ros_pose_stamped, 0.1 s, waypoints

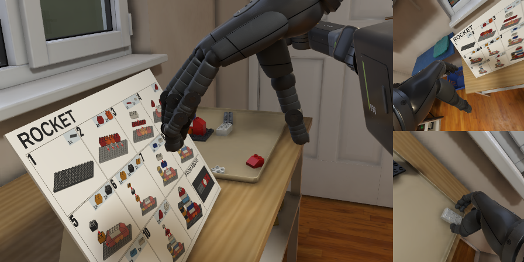R 579 -604 46, 0 0 -100, 99 -12 0, 43, tips 15 18 124, 24 76 126, 6 75 125, -10 40 66, -21 39 59. L 399 422 279, 0 0 -100, -100 0 0, 96, tips 15 12 123, 21 -106 124, 4 -106 125, -13 -107 122, -28 -104 102. Base. Camera 400 788 406, 10 -94 -32, -99 -10 -3
right_pose: {position: {x: 0.5792, y: -0.6042, z: 0.0462}, orientation: {x: -0.750, y: -0.661, z: 0.001, w: 0.000}}
right_gripper: {position: 0.0427}
right_thumb: {thumb_x: 0.0151, thumb_y: 0.0178, thumb_z: 0.1242}
right_index: {index_x: 0.0238, index_y: 0.0757, index_z: 0.1257}
right_middle: {middle_x: 0.0058, middle_y: 0.0753, middle_z: 0.1247}
right_ring: {ring_x: -0.0099, ring_y: 0.0403, ring_z: 0.0659}
right_little: {little_x: -0.0209, little_y: 0.0394, little_z: 0.0592}
left_pose: {position: {x: 0.3992, y: 0.4216, z: 0.2791}, orientation: {x: 0.707, y: -0.707, z: -0.001, w: 0.000}}
left_gripper: {position: 0.0960}
left_thumb: {thumb_x: 0.0151, thumb_y: 0.0120, thumb_z: 0.1231}
left_index: {index_x: 0.0211, index_y: -0.1057, index_z: 0.1242}
left_middle: {middle_x: 0.0040, middle_y: -0.1062, middle_z: 0.1253}
left_ring: {ring_x: -0.0125, ring_y: -0.1069, ring_z: 0.1216}
left_little: {little_x: -0.0281, little_y: -0.1044, little_z: 0.1022}
base: {forward: 0.0000, left: 0.0000, turn_left: 0.000}

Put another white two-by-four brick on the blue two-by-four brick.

right_pose: {position: {x: 0.5794, y: -0.6040, z: 0.0307}, orientation: {x: -0.752, y: -0.659, z: 0.001, w: -0.002}}
right_gripper: {position: 0.0388}
right_thumb: {thumb_x: 0.0151, thumb_y: 0.0208, thumb_z: 0.1242}
right_index: {index_x: 0.0238, index_y: 0.0717, index_z: 0.1247}
right_middle: {middle_x: 0.0068, middle_y: 0.0733, middle_z: 0.1247}
right_ring: {ring_x: -0.0099, ring_y: 0.0402, ring_z: 0.0658}
right_little: {little_x: -0.0217, little_y: 0.0394, little_z: 0.0589}
left_pose: {position: {x: 0.3994, y: 0.4216, z: 0.2790}, orientation: {x: 0.707, y: -0.707, z: -0.001, w: 0.000}}
base: {forward: -0.0001, left: -0.0003, turn_left: 0.000}
